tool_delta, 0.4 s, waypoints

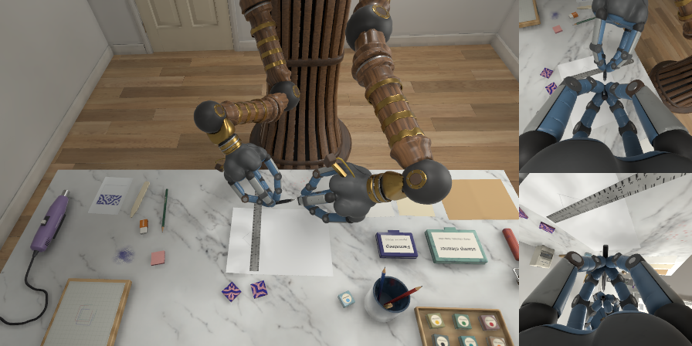R -10 736 463, 52 73 -44, 84 -37 39, 4, tips 0 -12 176, 12 1 177, 0 12 177, -13 -3 176. L 85 659 415, -67 66 32, -17 -57 81, 5, tips 0 13 178, 17 0 176, 1 -12 178, -10 0 178. Camera 852, -5 80 60, 100 6 0

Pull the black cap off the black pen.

R497498517509512507496t500508496i483499489m500485490r513503492 L471493504510491501495t500491495i493501496m496511494r508501496
